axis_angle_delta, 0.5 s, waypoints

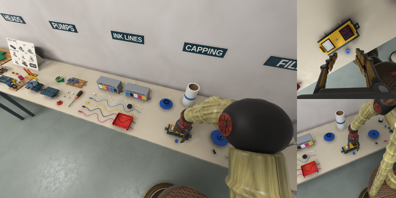R 441 220 87, 0 0 -100, -31 -95 0, 67. Base. Camera 41 233 934, 53 32 -78, 52 -86 0

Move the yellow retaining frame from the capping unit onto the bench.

position: 4.1 0.9 0.8; rotation: 0.00 0.00 -1.00 45.2
base: 0.0 0.0 0.0
